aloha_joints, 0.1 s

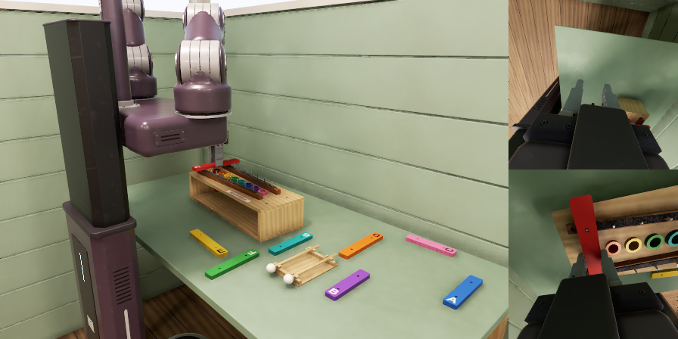R joints -53 53 33 61 0 32 56, 344 184 905, 1 1 -100, -6 -100 -1, 29. L joints 72 16 31 123 -1 10 15, 141 445 1015, 0 0 -100, 100 -6 0, 37. Torso joints 842. Base. Camera -427 -946 1298, 62 73 -30, 76 -65 0
[1.263, 0.280, 0.543, 2.139, -0.012, 0.177, 0.255, 0.40, -0.919, 0.925, 0.571, 1.073, -0.003, 0.557, 0.981, 0.31, 0.842, 0.000, 0.000, 0.000]

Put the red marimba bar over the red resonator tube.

[1.263, 0.280, 0.543, 2.139, -0.012, 0.177, 0.255, 0.40, -0.919, 0.936, 0.571, 1.067, -0.003, 0.552, 0.981, 0.00, 0.842, 0.000, 0.000, 0.000]
